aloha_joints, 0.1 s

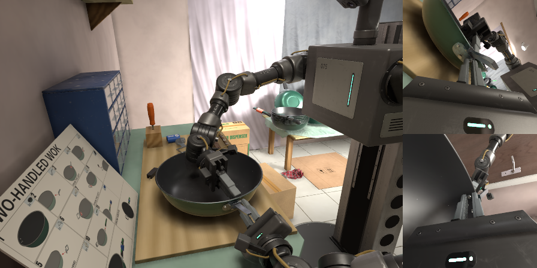R joints 83 -6 -126 55 24 44 -170, 536 215 89, -32 91 -28, 1 30 95, 12. L joints 56 58 -93 86 19 58 -67, 523 246 76, 13 -99 8, -72 -4 69, 7. Torso joints 596. Base. Camera 694 734 475, -14 -92 -36, -98 17 -5
[0.972, 1.019, -1.623, 1.498, 0.325, 1.013, -1.171, 0.06, 1.453, -0.101, -2.206, 0.962, 0.425, 0.763, -2.974, 0.11, 0.596, 0.000, 0.000, 0.000]

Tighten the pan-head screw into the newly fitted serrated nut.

[0.973, 1.016, -1.623, 1.499, 0.325, 1.010, -1.171, 0.00, 1.449, -0.109, -2.205, 0.952, 0.423, 0.764, -2.974, 0.00, 0.596, 0.000, 0.000, 0.000]
